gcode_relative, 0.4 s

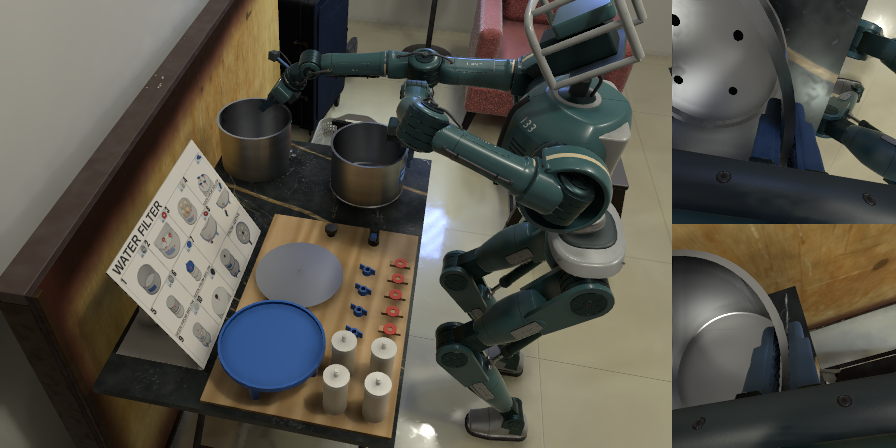R 798 -241 880, 66 -6 -75, -9 -100 0, 9. L 371 -93 860, 0 -1 -100, -100 1 0, 7. Base. Camera 350 1209 1836, 11 -72 -69, -98 -18 3

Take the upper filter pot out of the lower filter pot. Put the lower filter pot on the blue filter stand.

T1 G91 G1 X0.0 Y-0.1 Z4.6 A0.0 B0.0 C0.0 S0.2
T2 G91 G1 X-0.1 Y0.0 Z7.5 A0.0 B0.0 C0.0 S0.0
